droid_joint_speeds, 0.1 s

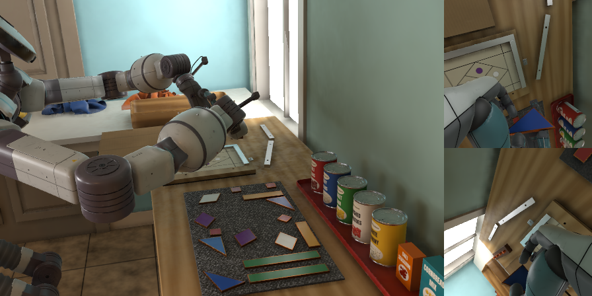R joints 114 51 -75 96 127 -43 112, 833 -56 203, 6 98 18, 32 15 -93, 25, tips 24 27 134, 26 89 136, 9 55 79. L joints 114 41 -68 107 88 -60 164, 789 -54 201, 27 -96 -12, -13 -16 98, 19, tips 24 -31 133, 26 -85 135, 8 -55 93. Torso joints 293. Camera 448 -1509 641, 22 91 -35, 97 -26 -6

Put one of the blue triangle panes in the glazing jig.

[0.00, 0.00, 0.00, 0.01, 0.00, 0.00, 0.00, 0.92, 0.000, 0.000, 0.000, 0.000, 0.000, 0.000, 0.000, 0.000, 0.000, -0.01, -0.08, -0.02, -0.04, -0.06, 0.01, 0.03, 0.84, 0.000, 0.000, 0.000, 0.000, 0.000, 0.000, 0.000, 0.000, 0.000, 0.000]
